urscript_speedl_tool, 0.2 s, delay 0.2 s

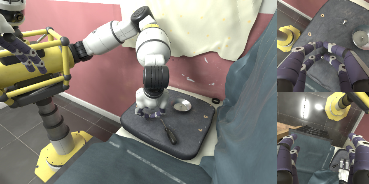R -445 275 445, 0 100 0, 24 0 97, 202, tips 29 -117 235, 29 116 235, -29 116 235, -29 -116 235. L 62 570 625, 0 89 45, 100 0 1, 0, tips 29 12 234, 29 -11 234, -29 -15 234, -29 13 234. Camera 672, 0 58 82, 100 0 0

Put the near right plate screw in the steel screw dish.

speedl(in_tool([0.000, 0.000, 0.000, 0.00, 0.00, 0.00]), a=5) # right
rq_move(0) # right
set_thumb([0.000, 0.000, 0.000]) # right
set_index([0.000, 0.000, 0.000]) # right
set_middle([0.000, 0.000, 0.000]) # right
set_ring([0.000, 0.000, 0.000]) # right
speedl(in_tool([0.009, 0.001, -0.019, 0.00, 0.00, 0.00]), a=5) # left
rq_move(255) # left
set_thumb([0.000, 0.000, 0.000]) # left
set_index([0.000, 0.000, 0.000]) # left
set_middle([0.000, 0.000, 0.000]) # left
set_ring([0.000, 0.000, 0.000]) # left
